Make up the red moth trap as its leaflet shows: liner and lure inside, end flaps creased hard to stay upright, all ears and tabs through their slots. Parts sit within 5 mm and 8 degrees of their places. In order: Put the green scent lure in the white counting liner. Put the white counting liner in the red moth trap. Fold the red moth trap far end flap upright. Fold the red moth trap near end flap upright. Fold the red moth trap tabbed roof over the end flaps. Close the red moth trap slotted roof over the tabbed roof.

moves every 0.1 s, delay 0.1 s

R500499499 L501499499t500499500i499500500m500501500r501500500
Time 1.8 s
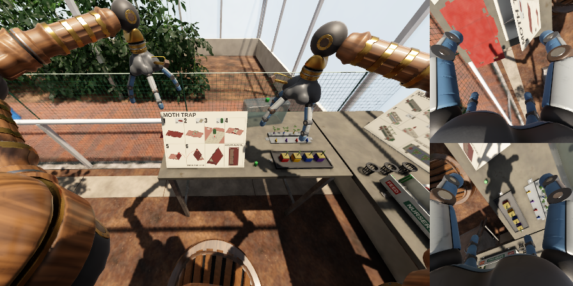C547 R576594374496600502596503527195t500390679i609500679m500609679r391500679e650541298 L429585410505600503543501410195t500610679i610500679m500390679r390500679e364533325

R500500498500499500500t500506500i494500500m500494500r506500500 L501499499500501500500t500494500i494500500m500506500r506500500
R500502497500497500500t500512500i489500500m500489500r511500500 L501499498500502500500t500488500i488500500m500512500r512500500
R499504496500494500500t500511500i489500500m500489500r511500500 L502499498500503500500t500489500i488500500m500512500r512500500
R498506495500490500500t500509500i489500500m500489500r511500500 L503499499500506500500t500491500i489500500m500511500r511500500
R497509494500487500500t500506500i489500500m500489500r511500500 L504499499500508501500t500494500i489500500m500511500r511500500
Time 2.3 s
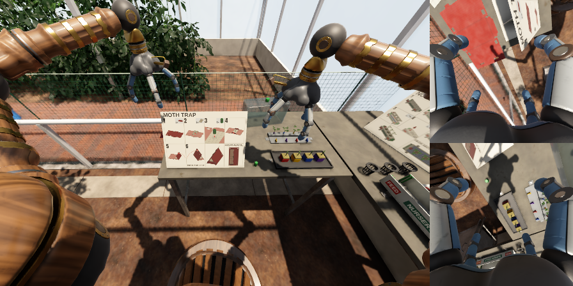C547 R575596373496600502594503534177t500402679i598500679m500598679r402500679e650542298 L430586410505600503539501408176t500598679i597500679m500403679r403500679e364533325

R496512492501484500500t500505500i489500500m500489500r511500500 L505499499500510501500t500495500i489500500m500511500r511500500
R496513491501482499500t500505500i489500500m500489500r511500500 L505499499500511501500t500495500i489500500m500511500r511500500
R496513491500481499500t500507500i489500500m500489500r511500500e500510503 L505499498501511500500t500493500i489500500m500511500r511500500
R496513491500480499500t500508500i489500500m500489500r511500500e500511503 L505499498501512500500t500492500i489500500m500511500r511500500
R495514491500480500500t500508500i489500500m500489500r511500500e500513503 L505499499500512501500t500491500i488500500m500512500r512500500
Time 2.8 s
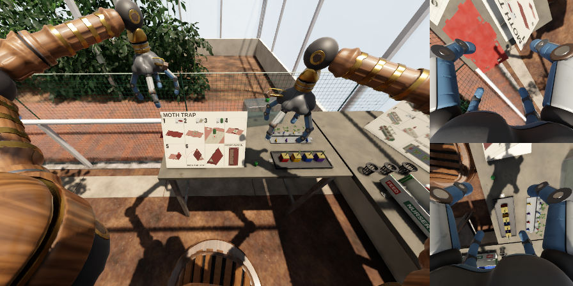C547 R573603369497600501577502563151t500412679i582500679m500582679r418500679e651548299 L432586410505600502519502402150t500588679i581500679m500419679r419500679e366535327

R495514491500480500500t500508500i489500500m500489500r511500500e500511502 L506499499500512501500t500491500i488500500m500512500r512500500
R496514491500480500500t500509500i489500500m500489500r511500500 L506499499500512501500t500491500i488500500m500512500r512500500
R496513491500481500500t500509500i488500500m500488500r512500500 L506499499500512501500t500491500i488500500m500512500r512500500e507500507
R496513491500481499500t500509500i488500500m500488500r512500500 L506498499500512500500t500491500i488500500m500512500r512500500
R495514491500480499500t500509500i488500500m500488500r512500500 L505499498500512500500t500491500i488500500m500512500r512500500
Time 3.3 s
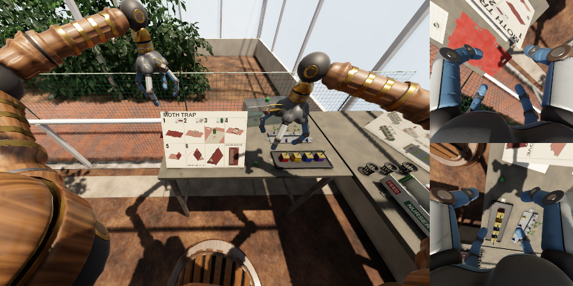C547 R570611365497600500547501588121t500425679i565500679m500565679r435500679e652554299 L435585410503600501495501400119t500574679i564500679m500436679r436500679e368536329

R495514491500480500500t500511500i487500500m500487500r513500500 L504500499500512501500t500489500i488500500m500512500r512500500
R495515493501481500500t500512500i487500500m500487500r513500500 L505499499500511501500t500488500i488500500m500512500r512500500
R494515495501482499500t500512500i487500500m500487500r513500500 L506498499500511501500t500488500i487500500m500513500r513500500
R493516496500483499500t500513500i487500500m500487500r513500500e495508507 L506499499500512501500t500487500i487500500m500513500r513500500
R493516498500483500500t500513500i487500500m500487500r513500500e496508506 L506499499500512500500t500487500i487500500m500513500r513500500e506502506
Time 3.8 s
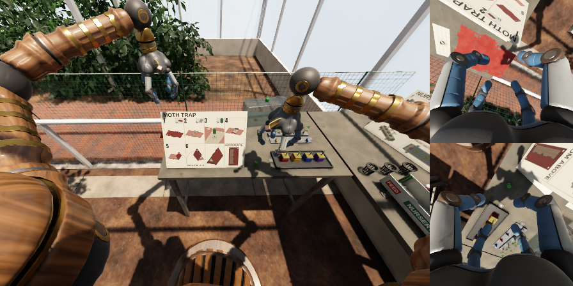C547 R567620361499600500511500599085t500442679i547500679m500547679r453500679e652560300 L438585411502600500472501404084t500557679i546500679m500454679r454500679e369537332

R493516499500483500500t500513499i487500499m500487499r513500499 L505499499500512500500t500487500i487500500m500513500r513500500e505500505
R493517499500483500500t500513499i486500499m500487499r514500499 L505499498500512501500t500487500i487500500m500513500r513500500
R493517500500484500500t500513500i487500500m500487500r513500500 L505500498500512501500t500487499i488500499m500512499r512500499
R493517501501484499500t500512500i495500500m500495500r505500500 L506499499501512500500t500487499i493500499m500507499r507500499
R492517500501485499500t500511500i495500500m500495500r505500500 L506499499501512500500t500487500i496500500m500504500r504500500
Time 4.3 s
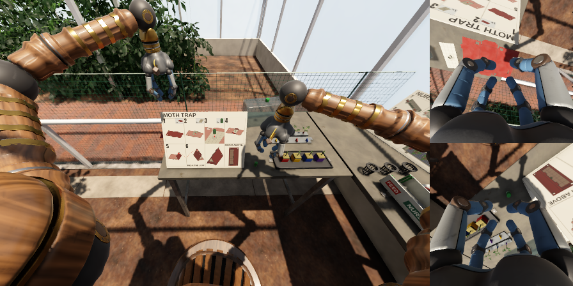C547 R563630362499600499478501598047t500462679i528500679m500529679r472500679e650566303 L440586411502600500450501413045t500537679i528500679m500472679r472500679e371538334

R492516500500487500500t500506500i498500499m500498499r502500499 L505499499500512501500t500498499i495500498m500505498r505500498
R493516500500489500500t500505497i488500495m500488495r512500495 L505499499500511501500t500493496i484500493m500516493r516500493
R493516501501492500500t500502500i499500500m500498500r501500500 L505499499500511501500t500497500i499500500m500501500r501500500e507501506
R493515500501495500500t500502499i498500499m500498499r502500499 L505499498500510501500t500492498i493500497m500507497r507500497e507498505
R493513500t500509497i490500495m500490495r510500495e494507506 L504498498500508500500t500488495i487500492m500513492r513500492
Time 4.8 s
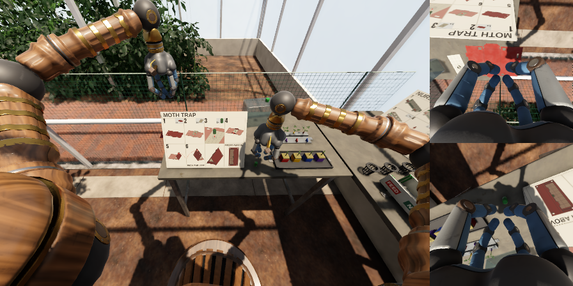C547 R558639362500600500458500591030t500472678i521500677m500521677r479500677e647571306 L443586411500600500432500427025t500526677i518500676m500482676r482500676e373539335

R494511500t500501501i503500501m500503501r497500501e494504506 L503498498500506500500t500500501i506500502m500494502r494500502
R495510499500500500500t500500501i499500500m500499500r501500500 L502499499500504500500
R497507499t500505497i492500496m500492496r508500496 Lt500507505
R498504500t500500501i504500502m500504502r496500502 Li506500503m500494503r494500503
Rt500503499i498500499m500498499r502500499
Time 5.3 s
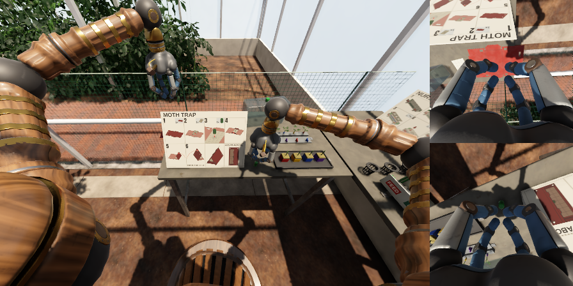C547 R556645363500600500457500590017t500479676i515500674m500515674r485500674e644574308 L444585411500600500426500432030t500525679i524500678m500476678r476500678e374538336

Rt500506498i494500497m500494497r506500497
Rt500498502i506500503m500506503r494500503
hold
Rt500494503
hold
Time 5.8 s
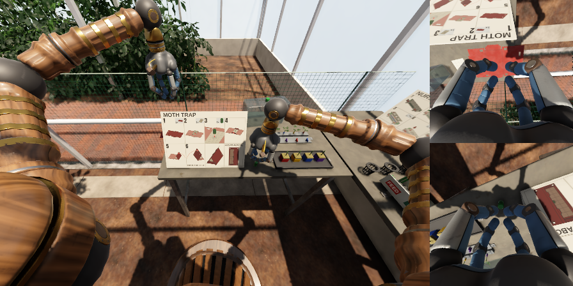C547 R556645363500600500457500590028t500476679i523500679m500523679r477500679e644574308 L444585411500600500426500432031t500526679i525500679m500475679r475500679e374538336

L501499498
R500499498 L501498497
hold
R501499498
hold
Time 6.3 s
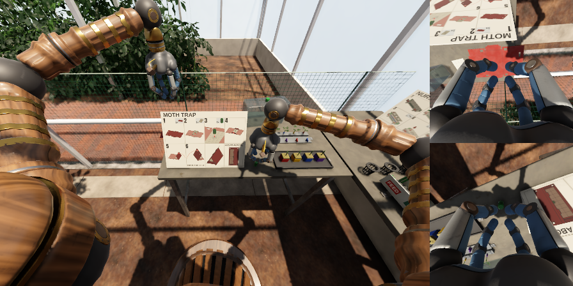C547 R555645363500600500457500590030t500475679i524500679m500524679r476500679e644574308 L444585410500600500426500432031t500526679i525500679m500475679r475500679e374538336

hold
R500502499
R500505499
R500510499
R500514499
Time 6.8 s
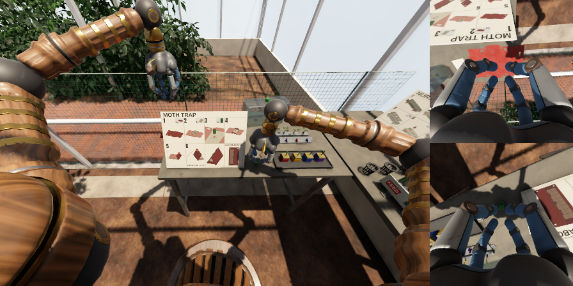C547 R556647363500600500457500590030t500475679i524500679m500524679r476500679e645575308 L444585410500600500426500432031t500526679i525500679m500475679r475500679e374538336

R501515499
R501514499
R501513499
R500511499
R500509499e497503502
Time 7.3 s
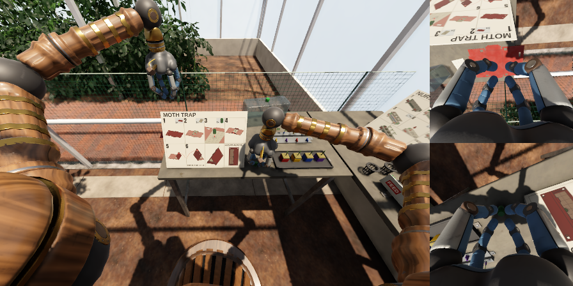C547 R556655363500600500457500590030t500475679i524500679m500524679r476500679e644580308 L444585410500600500426500432031t500526679i525500679m500475679r475500679e374538336

R500508499
R501506499
R501503499
hold
Rt500502500i497500500m500497500r503500500
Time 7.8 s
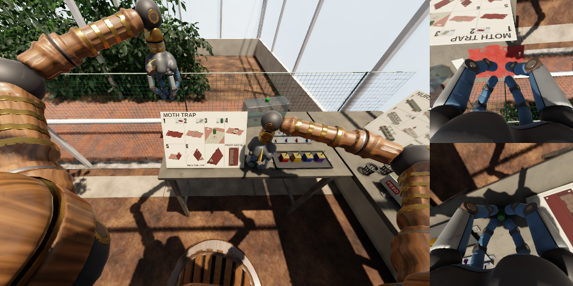C547 R556659363500600500457500590030t500475679i524500679m500524679r476500679e644582308 L444585410500600500426500432031t500526679i525500679m500475679r475500679e374538336

Rt500508500i495500500m500495500r505500500
Rt500510500i494500500m500494500r506500500
Rt500505500i494500500m500494500r506500500
R500500499t500504500i494500500m500494500r506500500
Rt500502499i495500498m500495498r505500498
Rt500506497i492500495m500492495r508500495
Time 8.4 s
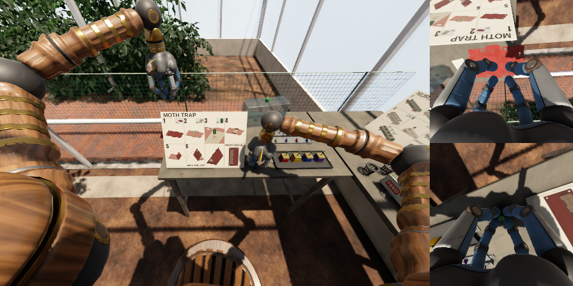C547 R556659363500600500457500590016t500483679i518500680m500518680r482500680e644582308 L444585410500600500426500432031t500526679i525500679m500475679r475500679e374538336

Rt500508495i489500493m500489493r511500493
Ri490500494r510500494
R501499499
hold
hold
